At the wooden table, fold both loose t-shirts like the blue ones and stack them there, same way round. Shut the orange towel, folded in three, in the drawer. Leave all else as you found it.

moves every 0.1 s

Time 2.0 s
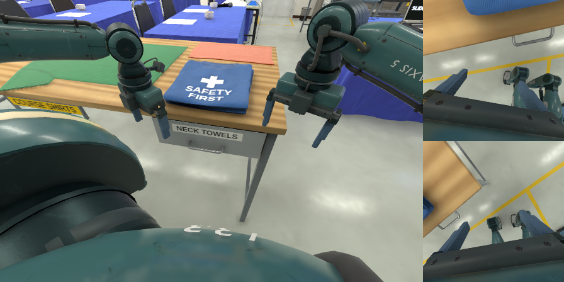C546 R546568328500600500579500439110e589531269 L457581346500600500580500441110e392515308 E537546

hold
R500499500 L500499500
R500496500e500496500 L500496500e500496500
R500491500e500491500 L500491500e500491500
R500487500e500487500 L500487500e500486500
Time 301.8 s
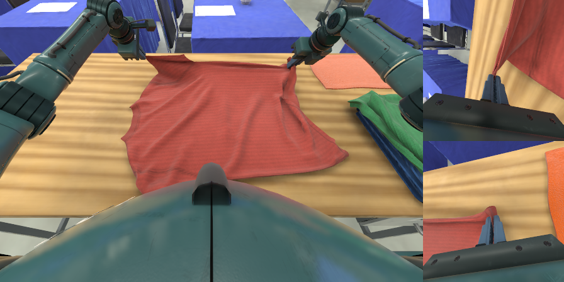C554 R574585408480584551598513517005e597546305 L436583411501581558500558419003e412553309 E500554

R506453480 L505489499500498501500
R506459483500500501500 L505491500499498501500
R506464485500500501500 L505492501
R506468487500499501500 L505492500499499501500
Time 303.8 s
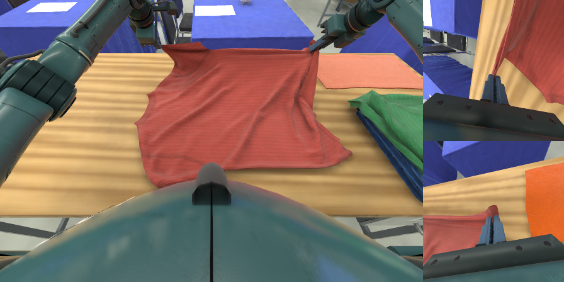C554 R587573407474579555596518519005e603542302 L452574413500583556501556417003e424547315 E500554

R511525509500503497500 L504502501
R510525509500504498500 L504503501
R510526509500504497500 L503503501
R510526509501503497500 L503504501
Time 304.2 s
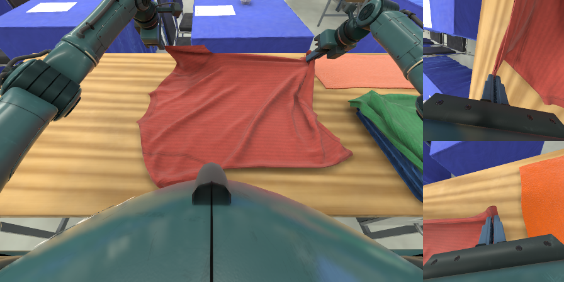C554 R590583411478580556598516515005e599545305 L455575413500583556501556417003e426547315 E500554

R510527508501504497500 L503504501
R509526506500504497500 L503504500
R507517503 L500503500
R505506501
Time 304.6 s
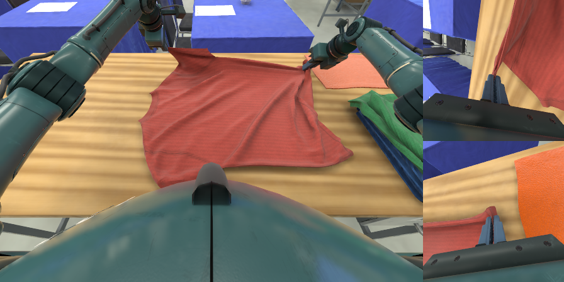C554 R592593414482580557598514511005e594548307 L457577413500582557501557418003e428548315 E500554

hold
L497500500499498501500
hold
R504501500 L496500500500499501500
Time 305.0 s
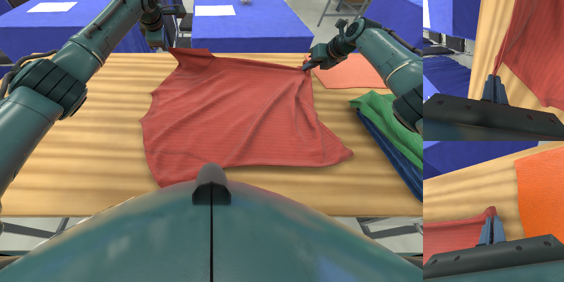C554 R592593414482580558598514511005e594548307 L457577414499583556501556417003e429547315 E500554

hold
hold
hold
hold
R493502501500502498500 L487502501
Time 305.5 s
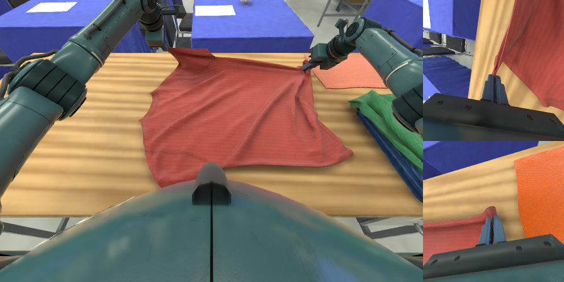C554 R593593414482580558598514511005e594548307 L457577414499583556501556417003e428547315 E500554

R482504501500503496500 L477504502501499501500
R476506501500503495500e501500499 L473504503502499500500
R476506501500503496500 L474504503
R477505501500503497500 L474503503502499501500
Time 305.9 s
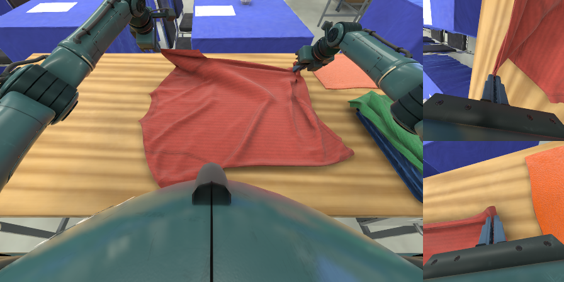C554 R584595414488580558599510508005e594549307 L450579415500582558501558418003e423549314 E500554

R477505501500503496500 L474504504
R476505502500503496500 L474504504502500501500
R476505502500503496500 L474504503
R476505502500503496500 L474504503502499500500
